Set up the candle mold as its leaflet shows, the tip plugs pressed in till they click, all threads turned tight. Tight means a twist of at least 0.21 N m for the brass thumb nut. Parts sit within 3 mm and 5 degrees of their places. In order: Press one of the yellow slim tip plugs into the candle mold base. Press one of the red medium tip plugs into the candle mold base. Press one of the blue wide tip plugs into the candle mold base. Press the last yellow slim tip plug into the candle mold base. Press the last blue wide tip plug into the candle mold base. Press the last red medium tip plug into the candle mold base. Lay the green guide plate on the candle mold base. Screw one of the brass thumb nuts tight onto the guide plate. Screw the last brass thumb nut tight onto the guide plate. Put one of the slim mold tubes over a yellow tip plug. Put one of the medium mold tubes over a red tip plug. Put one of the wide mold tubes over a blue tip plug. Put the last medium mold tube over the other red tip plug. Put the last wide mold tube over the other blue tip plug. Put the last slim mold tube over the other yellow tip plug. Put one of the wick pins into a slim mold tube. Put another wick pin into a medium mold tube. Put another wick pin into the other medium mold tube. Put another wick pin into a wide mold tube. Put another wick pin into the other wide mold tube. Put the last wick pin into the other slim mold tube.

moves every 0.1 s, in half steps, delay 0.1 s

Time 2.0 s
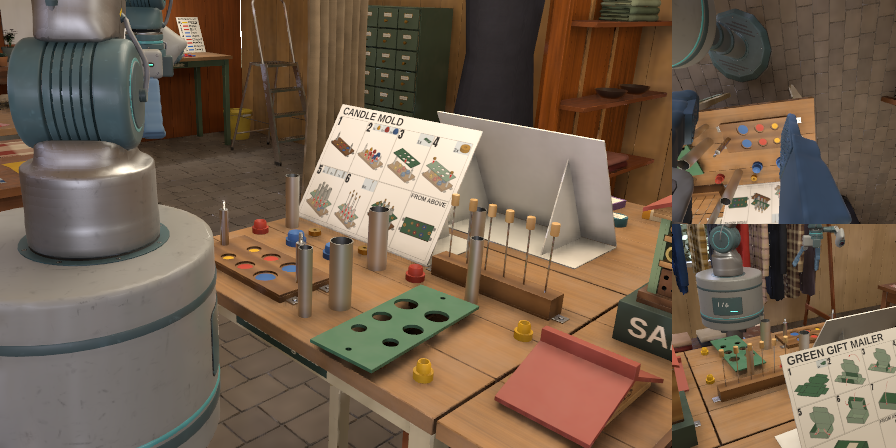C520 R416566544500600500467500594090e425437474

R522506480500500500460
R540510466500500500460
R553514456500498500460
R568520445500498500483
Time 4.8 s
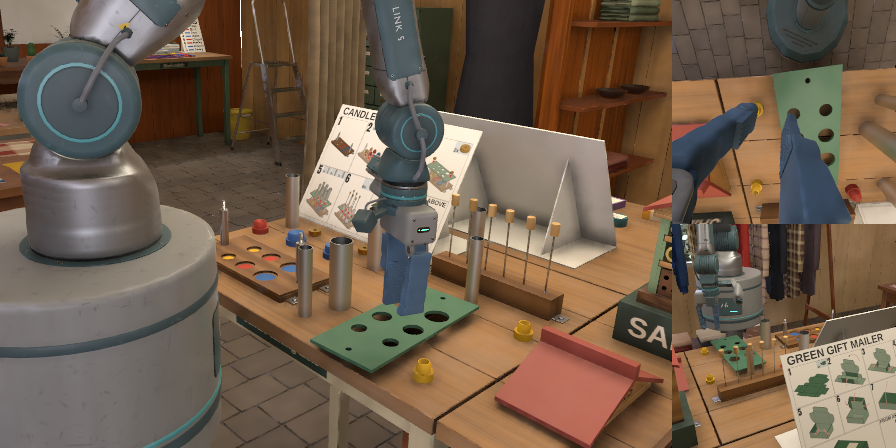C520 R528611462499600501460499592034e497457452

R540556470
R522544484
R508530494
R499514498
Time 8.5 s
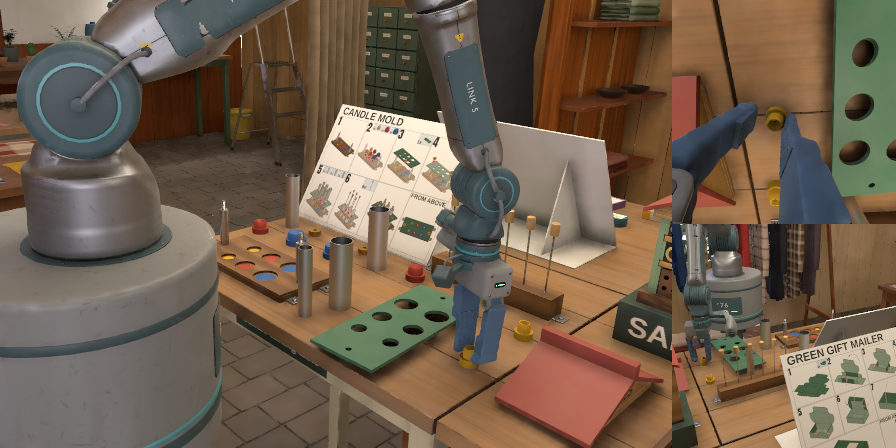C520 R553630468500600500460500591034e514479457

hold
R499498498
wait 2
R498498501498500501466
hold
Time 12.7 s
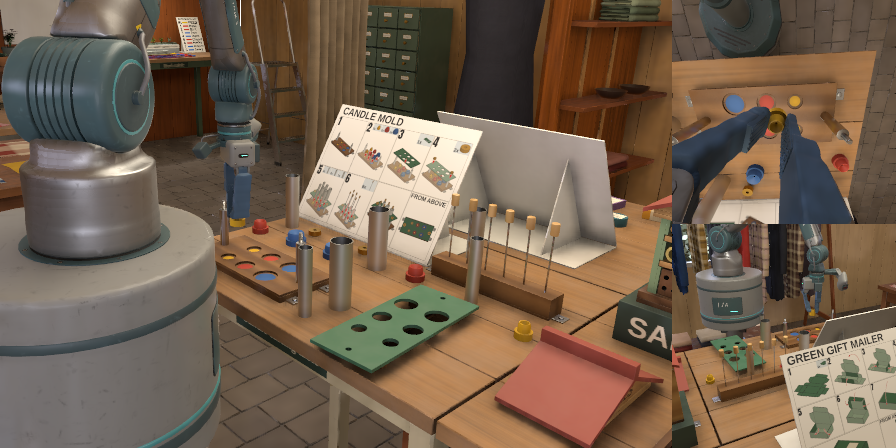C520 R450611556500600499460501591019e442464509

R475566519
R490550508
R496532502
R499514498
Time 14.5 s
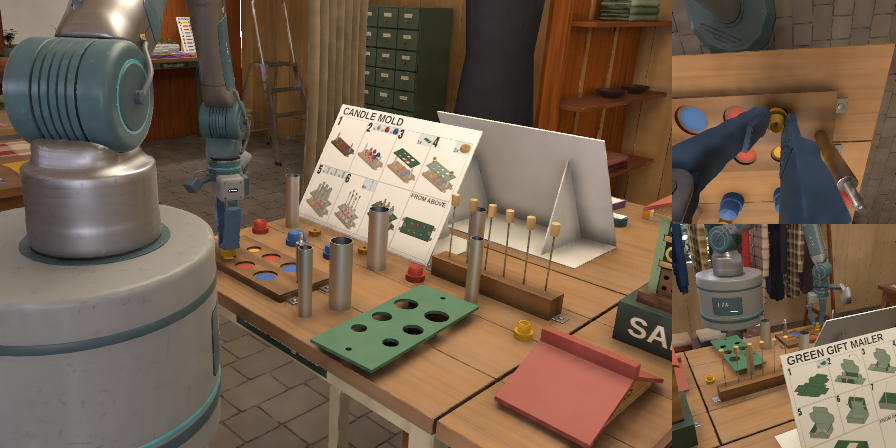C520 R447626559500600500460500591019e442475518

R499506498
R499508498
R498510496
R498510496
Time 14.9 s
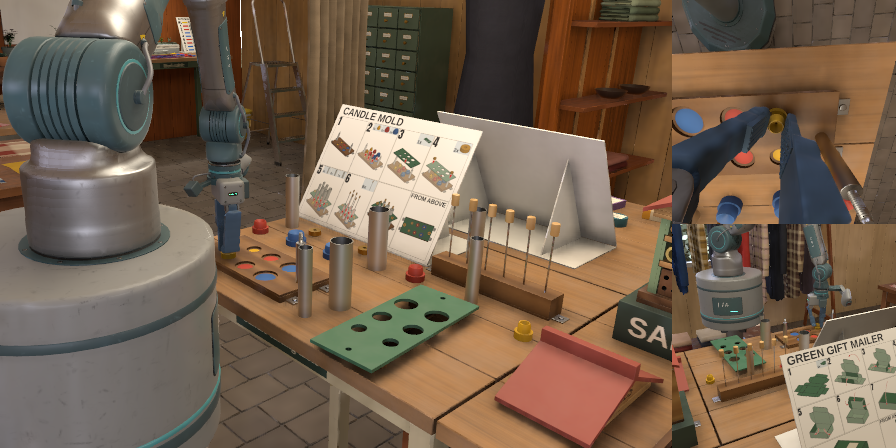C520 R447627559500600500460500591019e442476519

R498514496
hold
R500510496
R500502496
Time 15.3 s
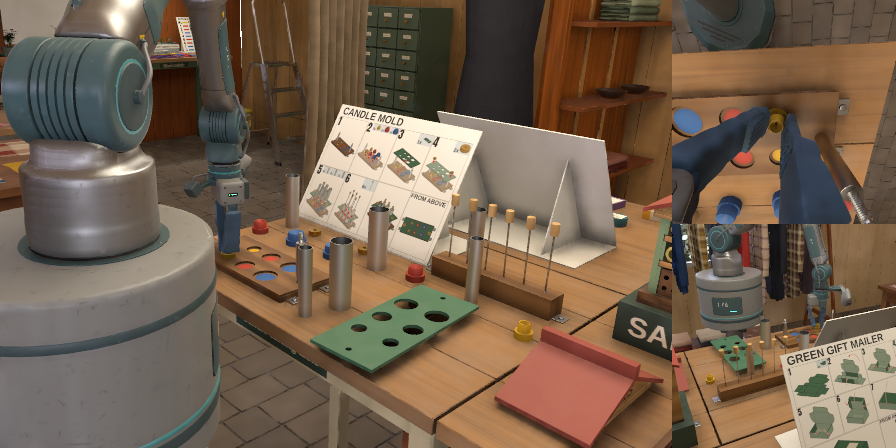C520 R447627559500600500459500591019e442476519

R500494496
hold
hold
R500492496
R500490496
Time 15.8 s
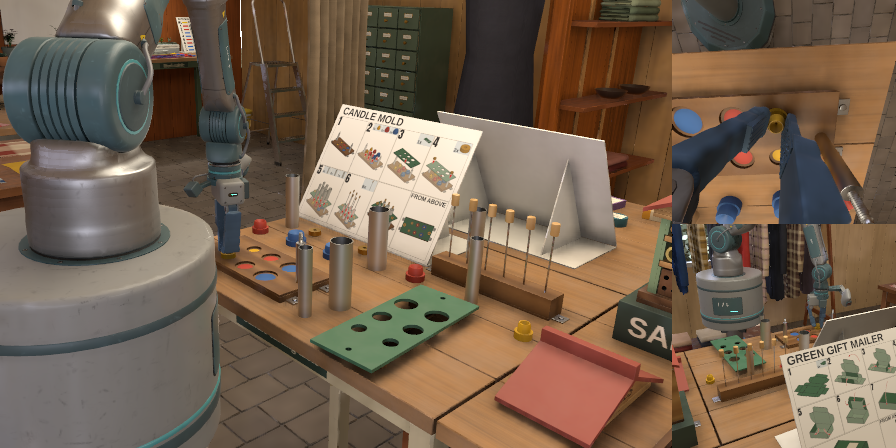C520 R447627559500600500459500591019e442476519

hold
hold
R498496496500500500500
hold
hold
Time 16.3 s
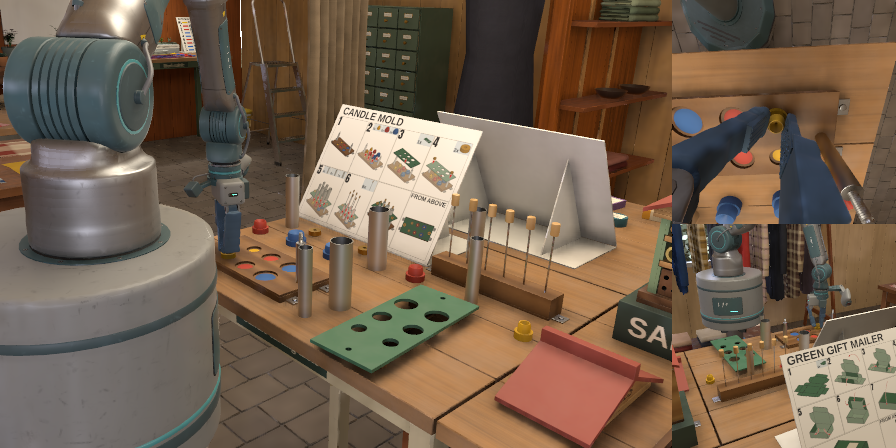C520 R447627559500600501459499591019e442476519

hold
R499496498499500498510
R499496498500500500509
hold
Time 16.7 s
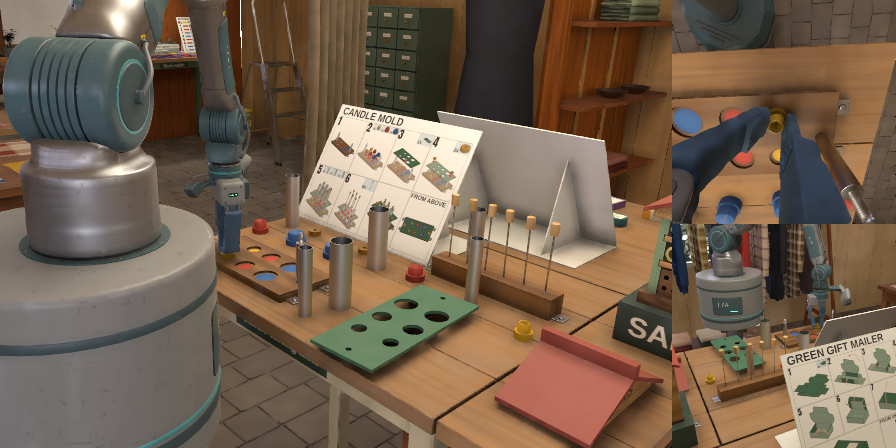C520 R447627559500600501459499591019e442475518

hold
R498492496497500499500
R498478496
R500458500
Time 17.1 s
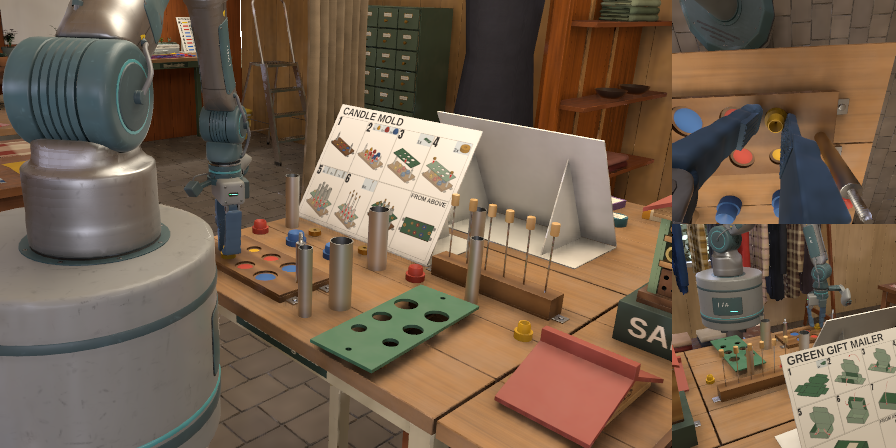C520 R447626559500600500459500591028e442474518

R501440502
R506432508500496500500
R517432521500490500500
R529442538500484500500
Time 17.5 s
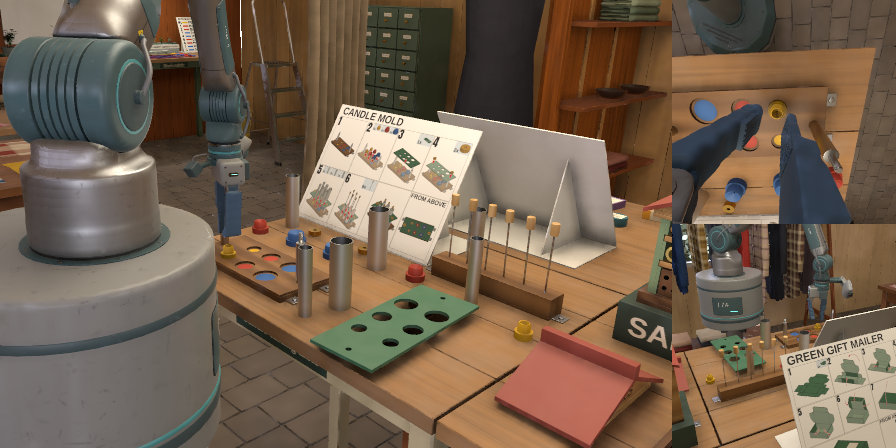C520 R449612561500600500456500590028e442466512

R539458557498478501500
R540474574498472501500
R535490585500466500500
R526504589502464499500
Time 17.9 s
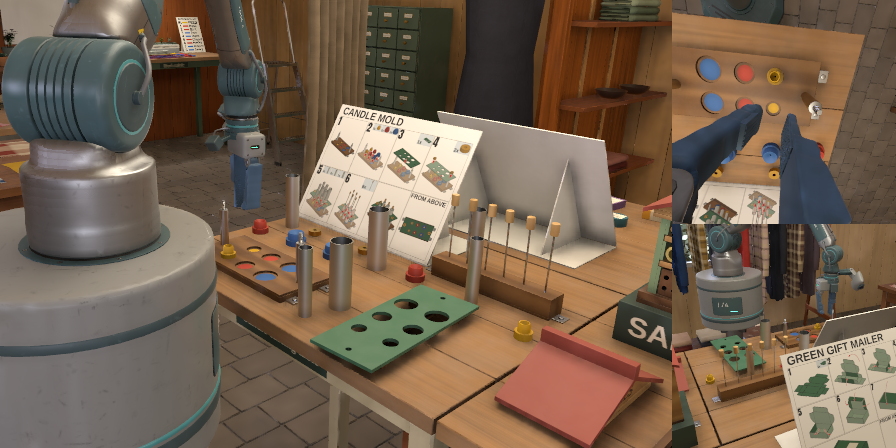C520 R457606577500600499439501579028e445471514

R513514594502466499500
R501522595502466499500
R490532591503468501500
R485542578503472501500
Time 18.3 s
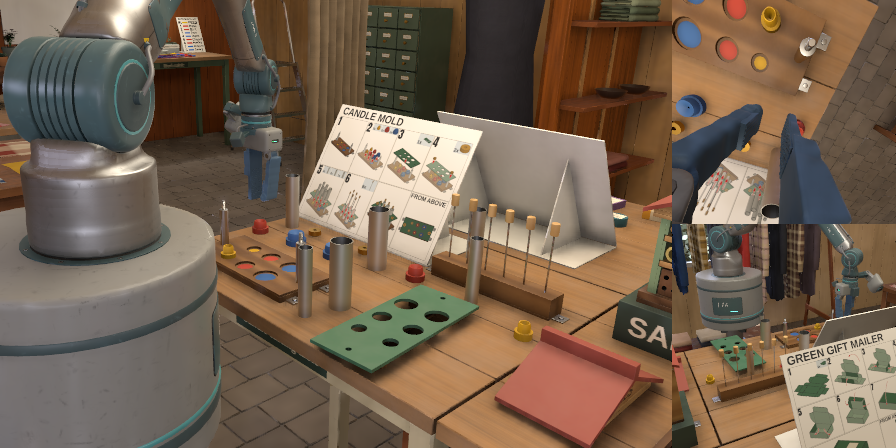C520 R458610595500600499422501563028e446487524

R483548557502480499500
R485546537504488498500
R490536517504494500500
R496522506
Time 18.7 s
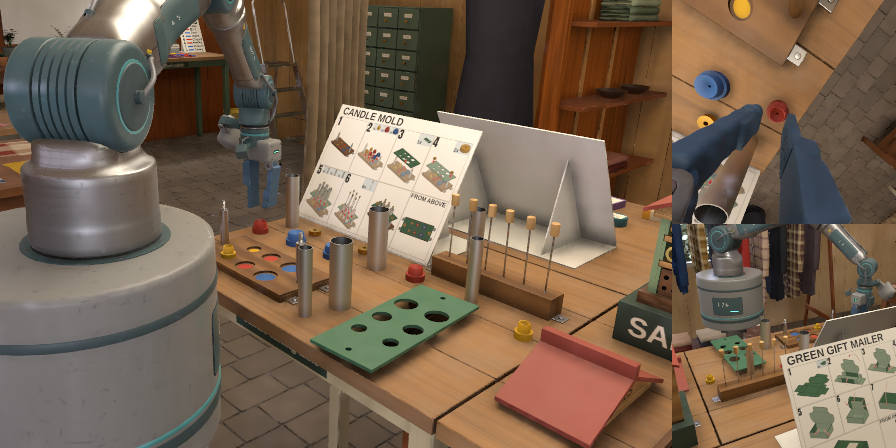C520 R455620606500600499415501552028e444500530

R498508501
hold
R498498496
hold
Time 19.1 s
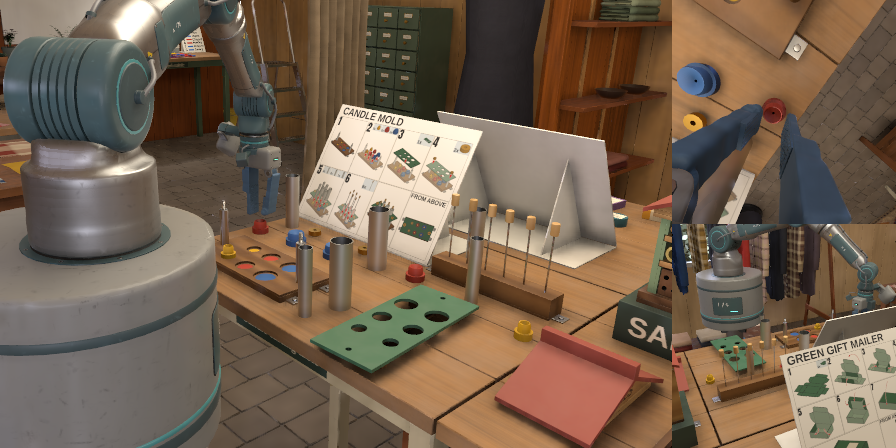C520 R455622607500600500414500552028e444502530

hold
R498504496500500500514
R498512496
hold
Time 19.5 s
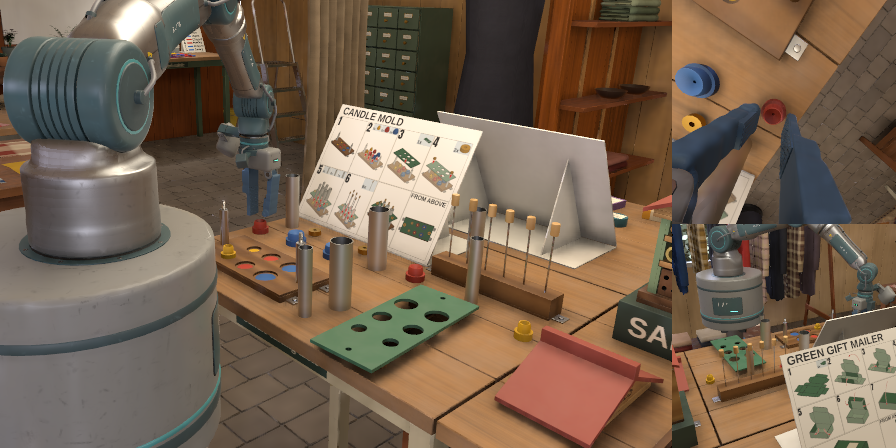C520 R455624607500600500414500552042e444503531

R499502498
R498508496
R498520496
R499520498
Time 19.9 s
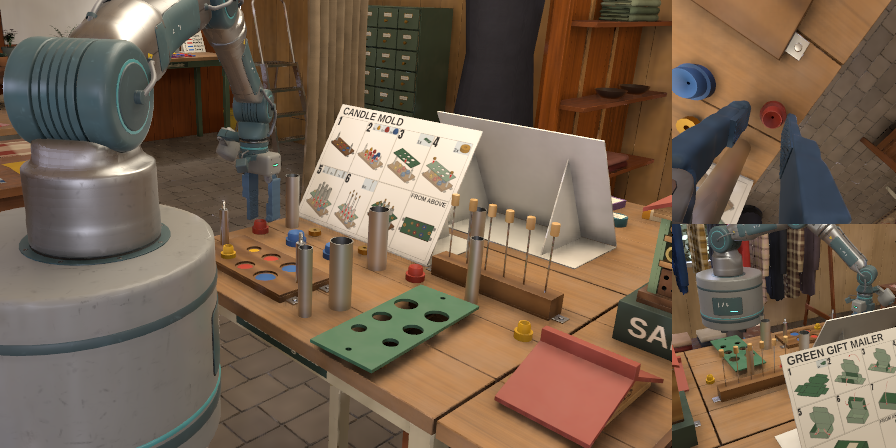C520 R455627607500600500414500552042e444505531

R500516496
R500508496
R500502496
hold
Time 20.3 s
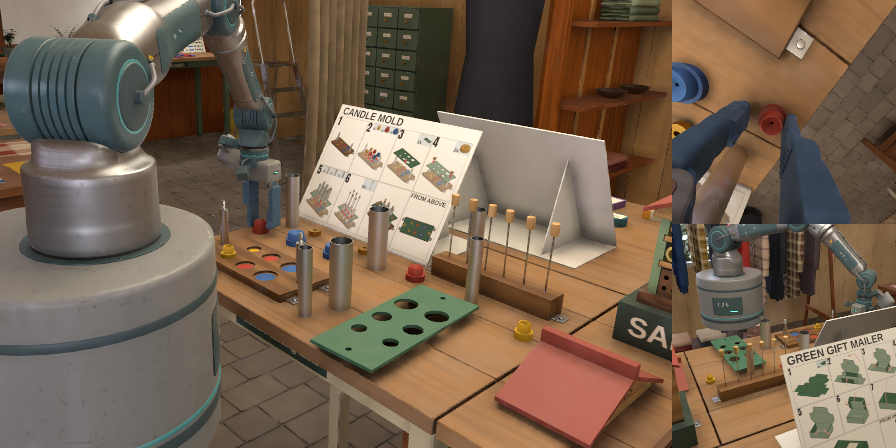C520 R455629607500600500414500552042e445507532

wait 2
R498498496500500500460
R498498496500500500460
R499498498500500500460
hold
R499498498500500500471
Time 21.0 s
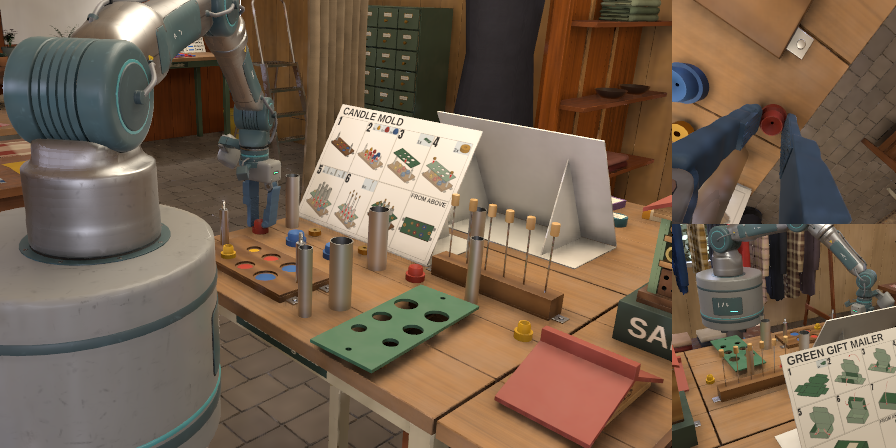C520 R455629607500600500414500552028e445507532

hold
R498496496
R498486496
R500470496
R503452486
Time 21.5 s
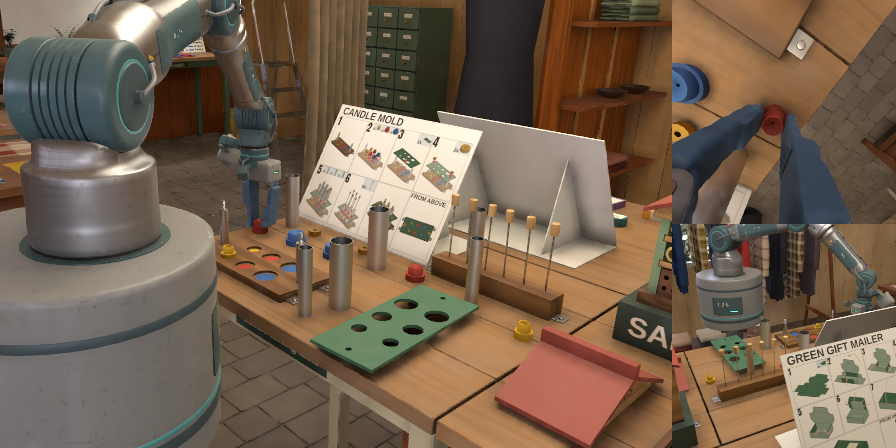C520 R455628606499600500414500552027e445504531

R506442472
R509442449
R515448427
R519462410
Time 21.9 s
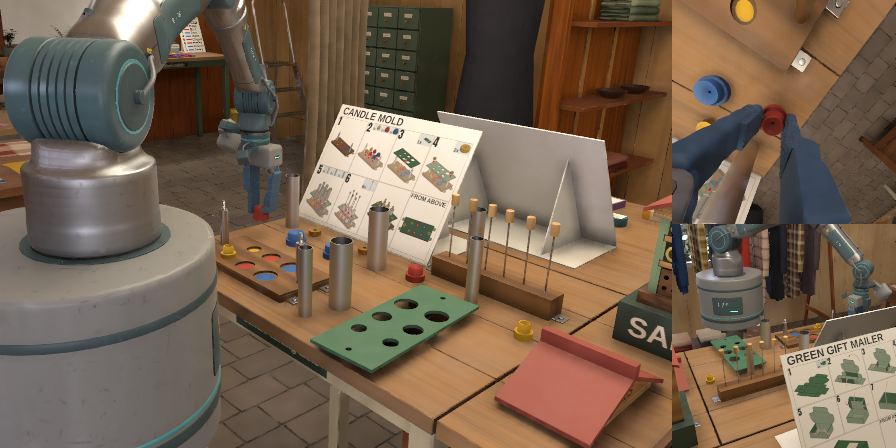C520 R458616596500600501414499552027e446488525

R519474401
R522484398
R522490398
R521502400
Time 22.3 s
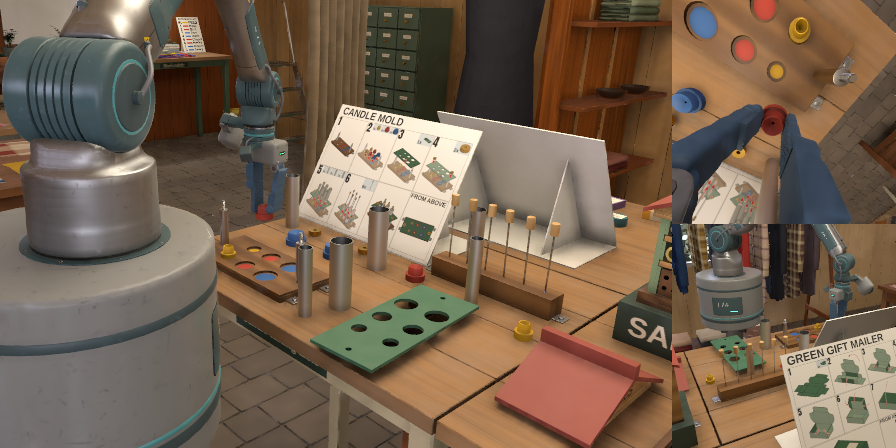C520 R462613578499600501414499552027e449474516

R518514408
R513528427
R509536449
R506536472
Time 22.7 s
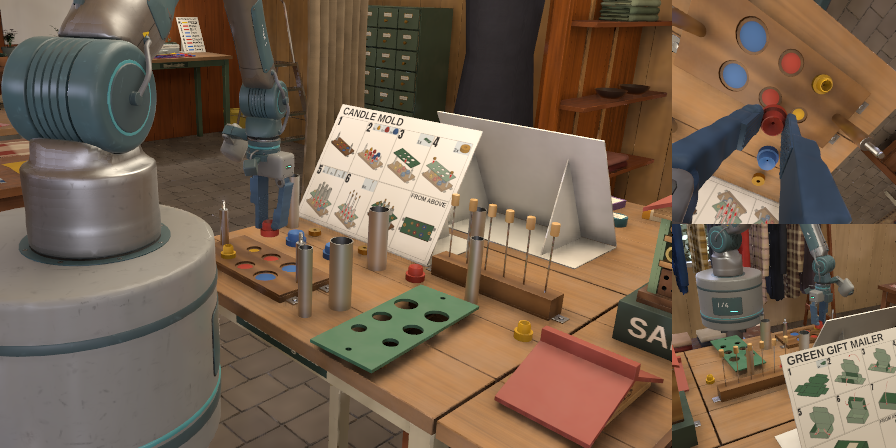C520 R466618560499600500414499552027e453472513

R501526487
R498512494
R498502496
hold
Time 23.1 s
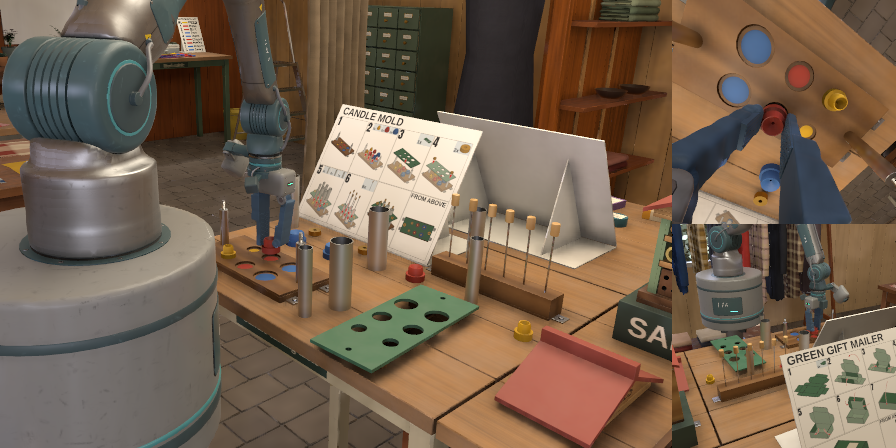C520 R467622558500600500414500552027e454474515

hold
R500504500
R500510500
R499512498
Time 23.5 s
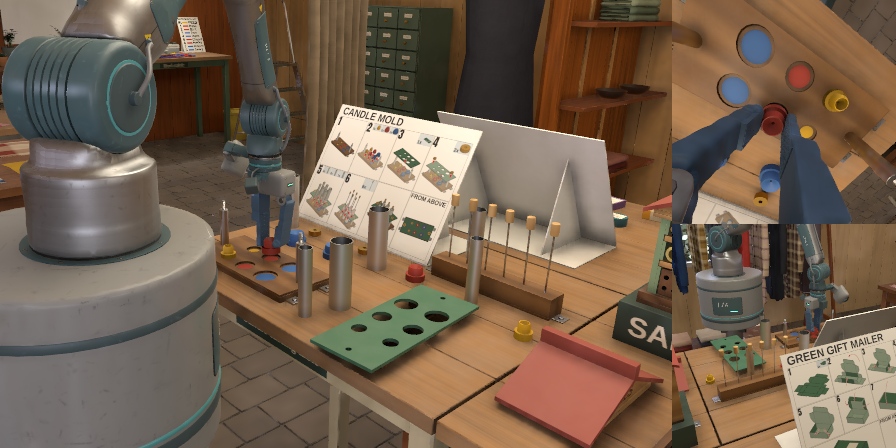C520 R467623558499600500414500552027e454475516

R499508498
R499506498
R499506498
R498508496
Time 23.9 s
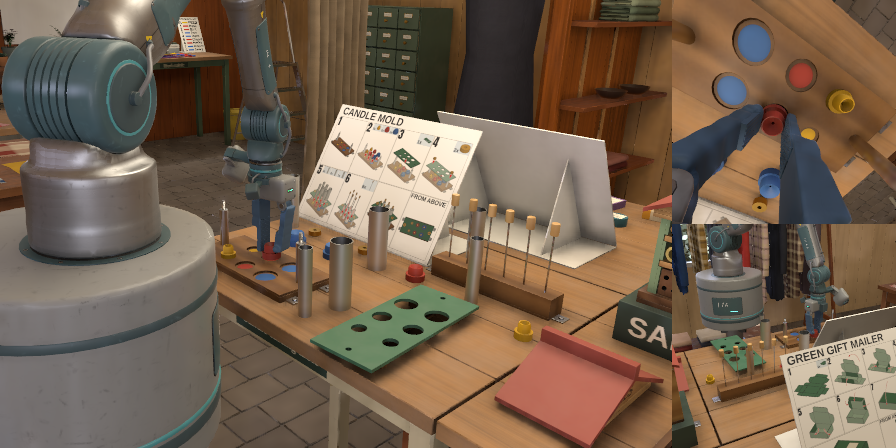C520 R467626559499600500414500552027e455477517

R500508496
R498510496
R498514496
hold
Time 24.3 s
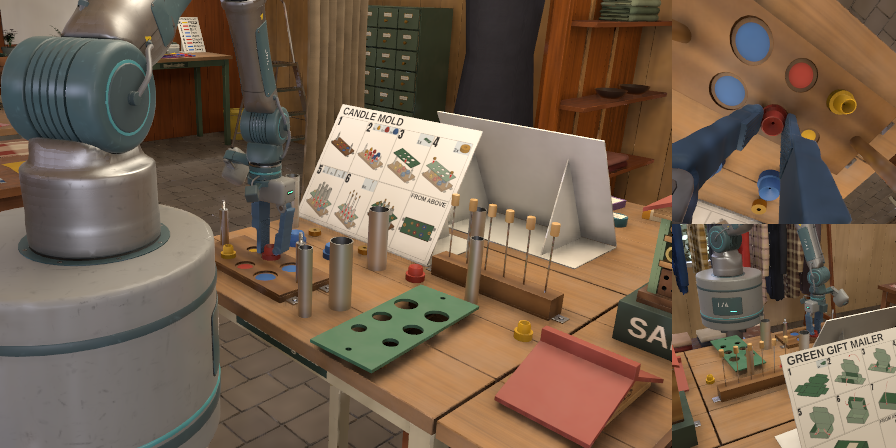C520 R467627559500600500414500552027e455478517

R500510496500500500500
R500502496
R500494496
R500492496
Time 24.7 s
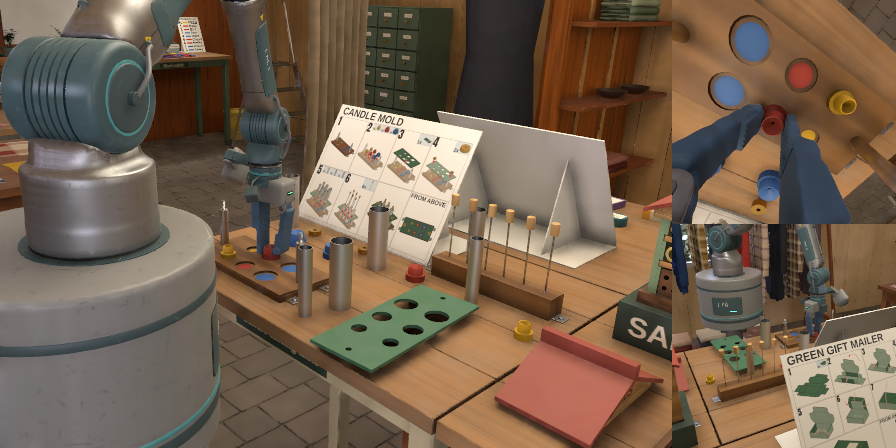C520 R467627559499600500414499552027e455477517

hold
hold
R498496496500500500500
hold
hold
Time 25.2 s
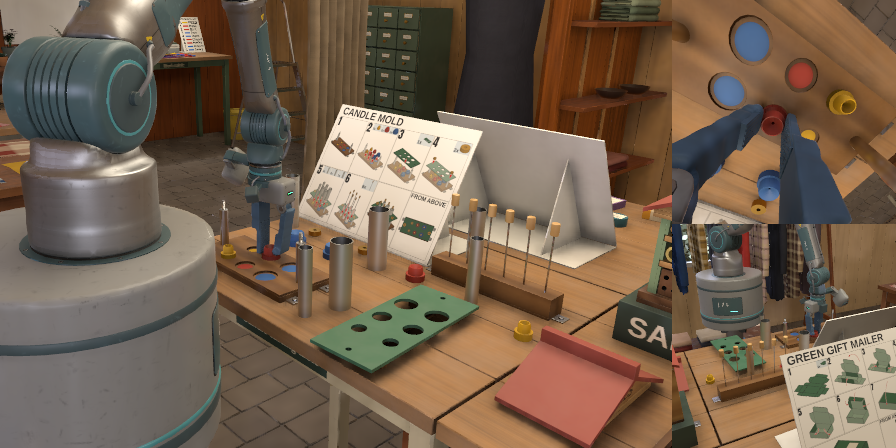C520 R467627559499600501414498552027e455477516

hold
R498496496499500498510
R498496496499500498509
hold
hold
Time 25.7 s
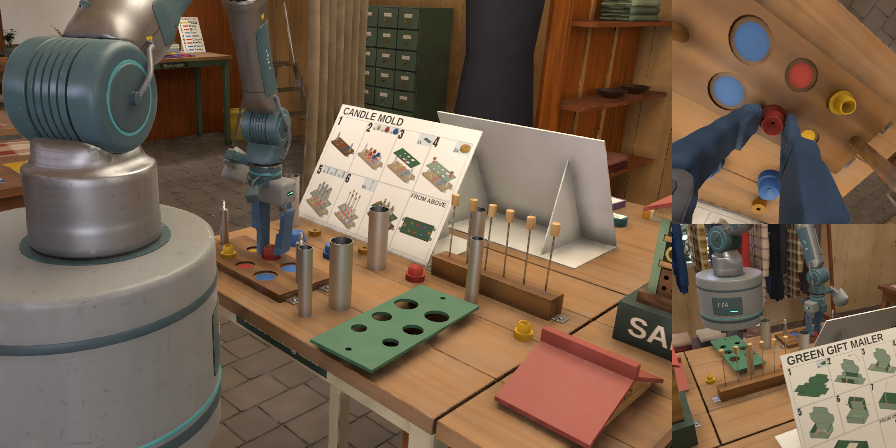C520 R467627559499600501414499552037e455477517

R501492497
R499478498499500498500
R500460500
R505444502
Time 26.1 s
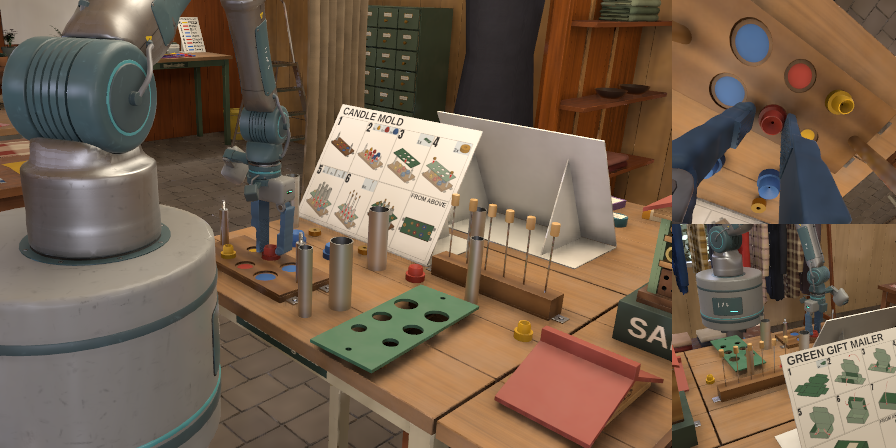C520 R467624559500600500414500552036e454474515

R515442505500498500500
R536448513498496501500
R558462524498496501500
R578476532500494500500
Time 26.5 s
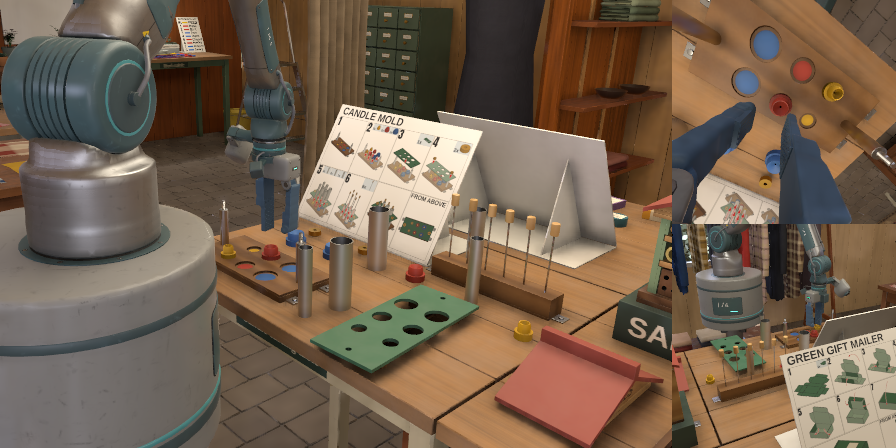C520 R472613561500600500413500550036e457469510

R589490537500492500500
R588506535500492500500
R573522530
R552538520502496499500
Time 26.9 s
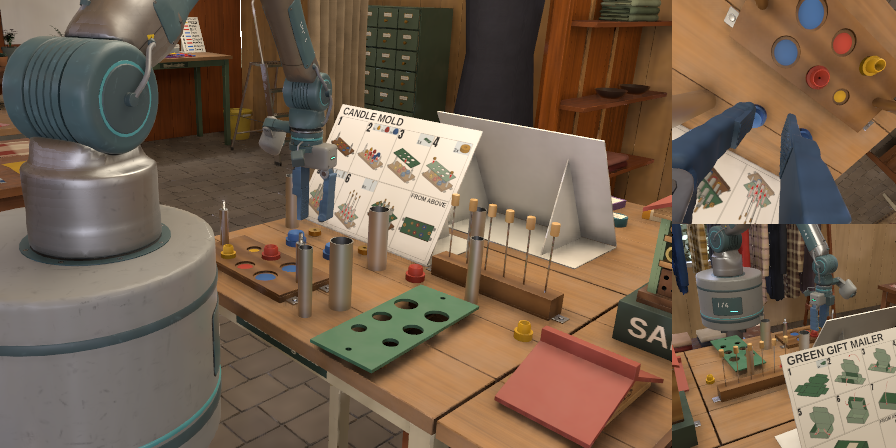C520 R491612569499600499411500545036e466478512

R531544511
R515538505501498497500
R504524500
hold
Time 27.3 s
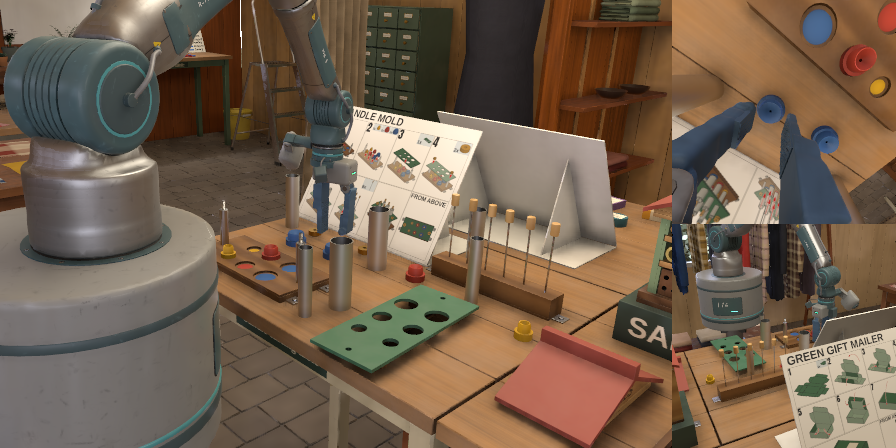C520 R497621572500600499410500544036e470485516

hold
hold
hold
R499506498500500500514
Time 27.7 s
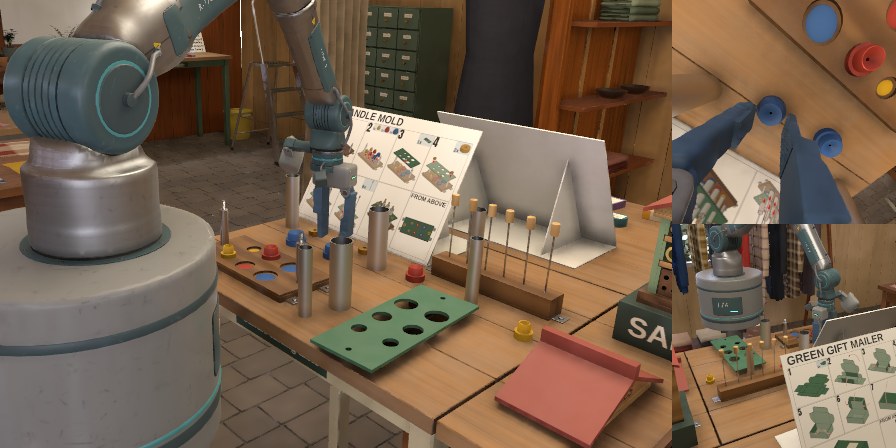C520 R497622572500600500410500544036e470485516

R499514498
hold
R497502497
R497508497
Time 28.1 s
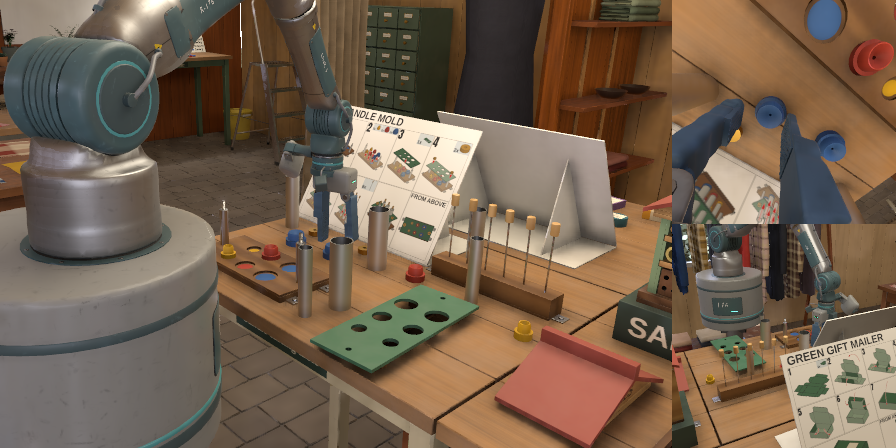C520 R497624572500600499410500544050e470487516

R498520496
R501522497
R501516497
R500508496
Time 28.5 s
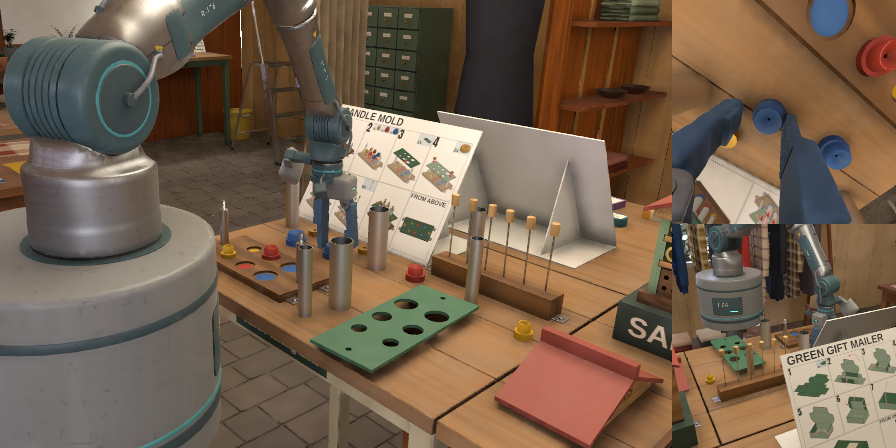C520 R497629572500600499410500544050e471490518

R501502497
R501500497
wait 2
R499498498500500500460
R499498498500500500460
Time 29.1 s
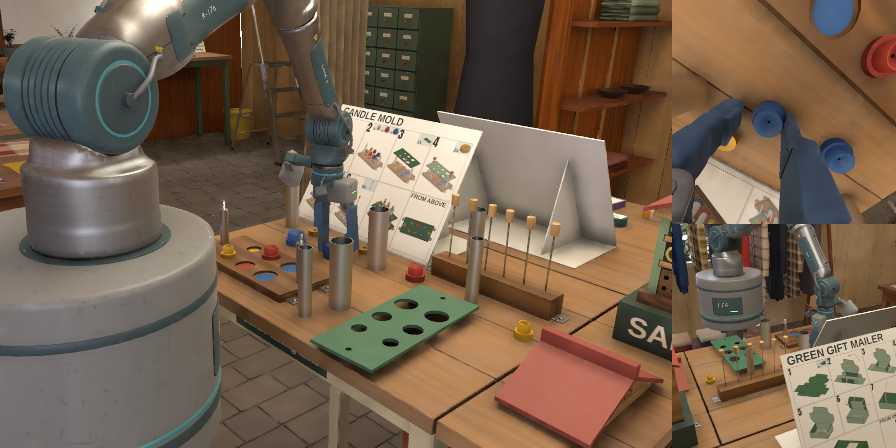C520 R497630572500600500410500544050e471491518

R499498498502500499460
hold
R498500496500500500464
hold
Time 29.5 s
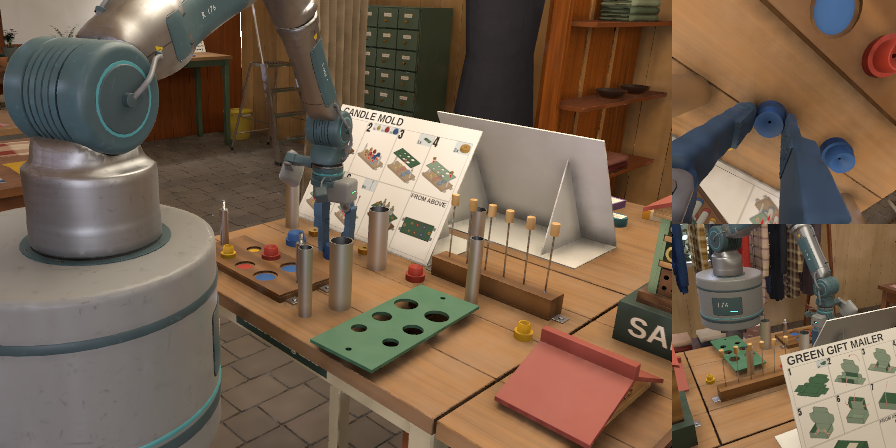C520 R497630572500600500410500544036e471491518

R498492496
R498478496
R492460497
R482446492
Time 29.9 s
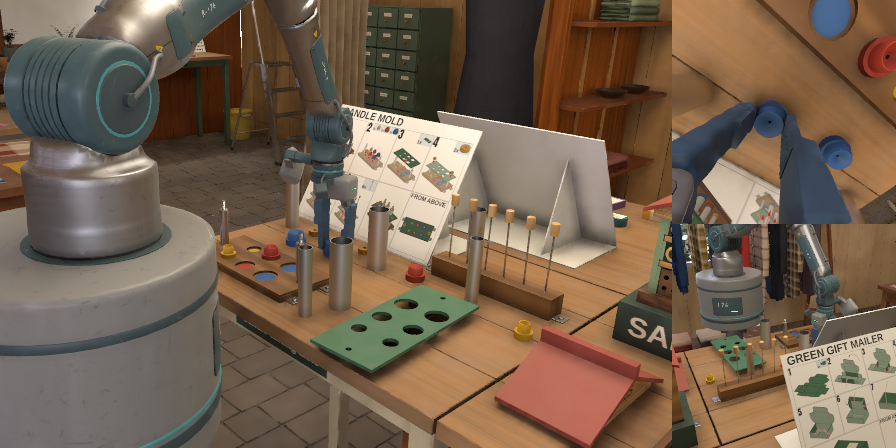C520 R497626572500600500410500544036e470487516

R461442484
R438446472
R422456459
R419468445
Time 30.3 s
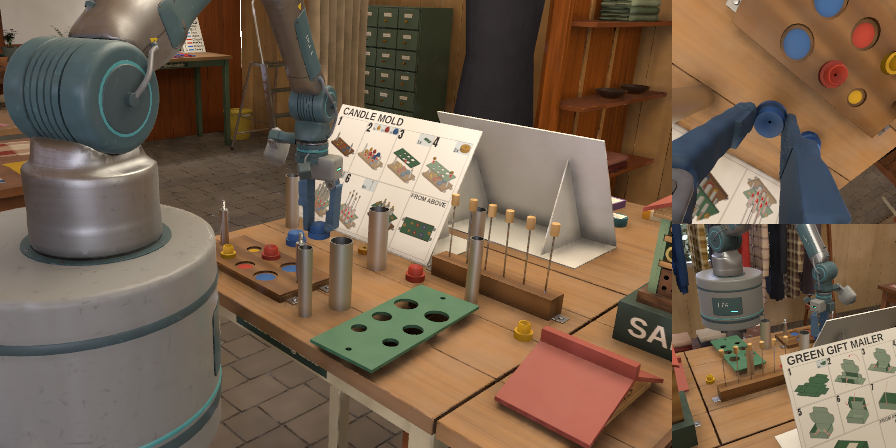C520 R485615566500600500410500544036e463475512

R424480432
R431488423
R441496416
R453508409
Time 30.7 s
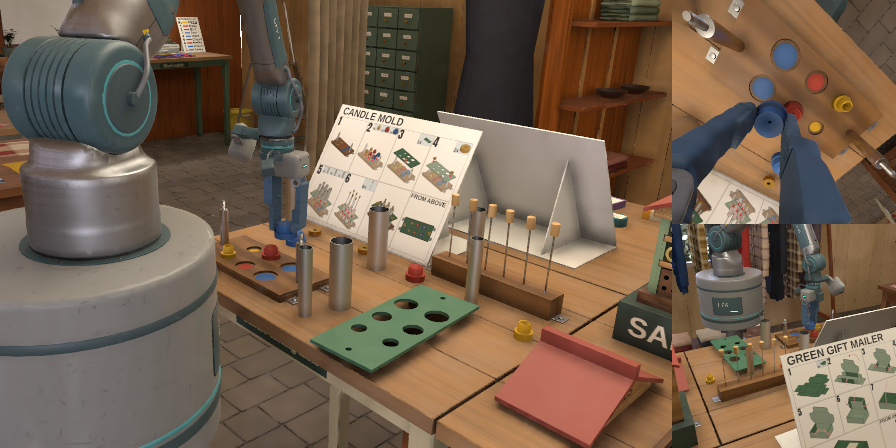C520 R470613551500600501410500544036e455465507

R467522416
R479534435
R489536459
R496532480
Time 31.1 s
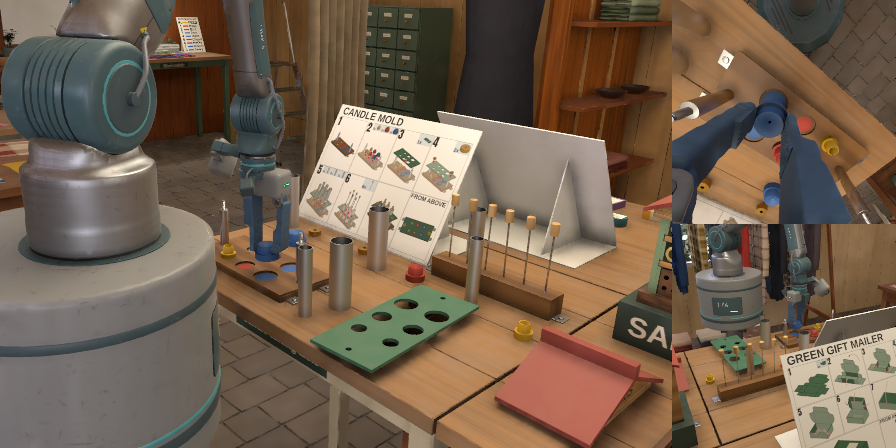C520 R466619537500600500410500544036e456465507

R498520490
R498506496
hold
hold
R499504498
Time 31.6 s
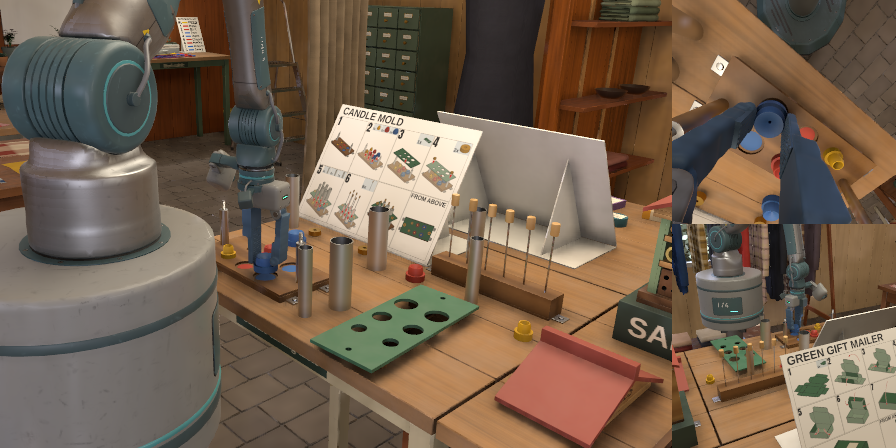C520 R466622536500600500410500544036e456467509

R499510498
R498512496
R498508496
R498506496
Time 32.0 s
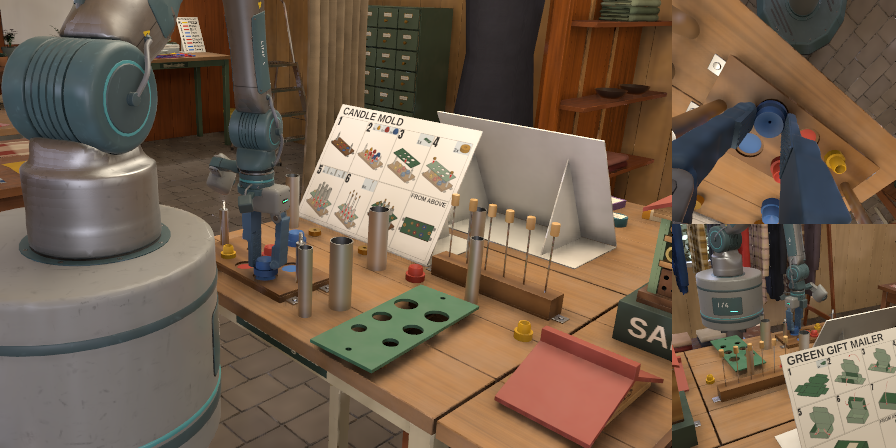C520 R465625536500600500410500544036e457469510

R499506498
R499508498
R499508498
R499508498
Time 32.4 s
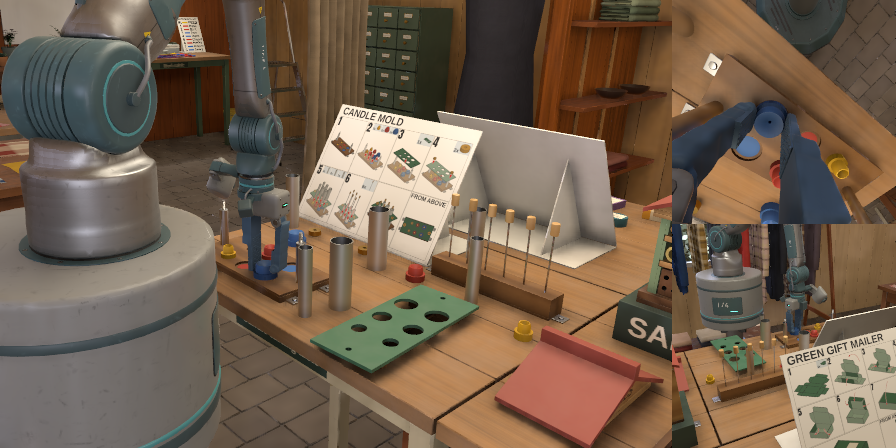C520 R465627536500600500410500544036e457471511

R499512498
hold
R498508496
R498500496
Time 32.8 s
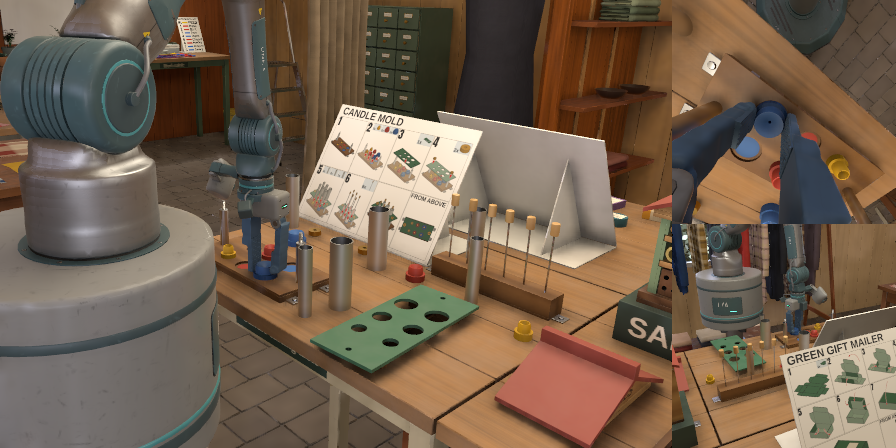C520 R465627536499600500410499544036e457471511

R498492496
hold
R498490496
hold
